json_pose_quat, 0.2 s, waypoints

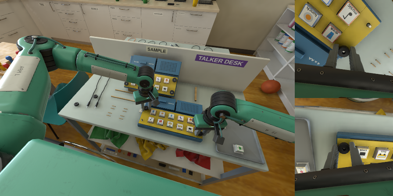R 417 -153 52, -1 1 -100, -25 97 1, 25. L 490 123 50, -1 -1 -100, -52 85 0, 24. Base. Camera 129 19 571, 63 17 -76, 26 -97 0
{"right": {"position": [0.417, -0.153, 0.052], "rotation": [0.004, 0.126, -0.992, -0.005], "gripper": 0.025}, "left": {"position": [0.490, 0.123, 0.050], "rotation": [0.006, 0.271, -0.962, 0.002], "gripper": 0.024}, "base": [0.000, 0.000, 0.000]}

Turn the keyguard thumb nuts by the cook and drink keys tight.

{"right": {"position": [0.420, -0.153, 0.053], "rotation": [0.003, -0.126, -0.992, -0.002], "gripper": 0.009}, "left": {"position": [0.493, 0.126, 0.050], "rotation": [0.002, 0.026, -1.000, 0.000], "gripper": 0.009}}
